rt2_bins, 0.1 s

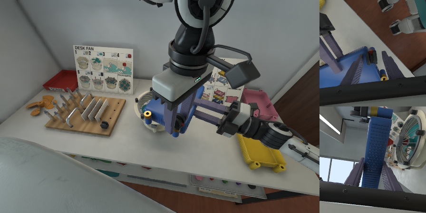R 459 47 276, 8 100 1, 0 1 -100, 44. L 339 63 323, 0 1 -100, -93 37 0, 52. Base. Head 23 48. Camera 143 31 598, 62 26 -74, 39 -92 0

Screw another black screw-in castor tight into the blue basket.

0 128 128 128 128 128 128 185 128 128 128 128 128 128 224 128 128 128 128 128
